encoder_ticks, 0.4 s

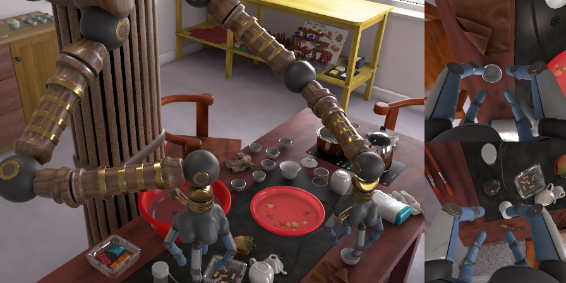R joints 90 58 -99 122 58 -99 10, 494 -431 228, 0 0 -100, 92 39 0, 71, tips 0 -46 179, 45 0 179, 0 45 179, -45 0 179. L joints 9 56 -77 53 56 -80 71, 774 4 80, -1 0 -100, -88 -47 1, 72, tips 0 46 179, 46 0 179, 0 -46 179, -46 0 179. Torso joints 480. Base. Camera 937 -1172 1108, -42 74 -52, 87 50 2
3070,2711,919,3439,2708,918,2157,71,0,-46,179,45,0,179,0,45,179,-45,0,179,2146,2688,1172,2648,2683,1143,2861,72,0,46,179,46,0,179,0,-46,179,-46,0,179,480,0,0,2048

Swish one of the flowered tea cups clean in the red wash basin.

3071,2711,919,3439,2708,918,2157,72,0,-46,179,46,0,179,0,46,179,-46,0,179,2135,2688,1175,2628,2680,1159,2854,73,0,46,179,47,0,179,0,-47,179,-47,0,179,480,0,0,2048
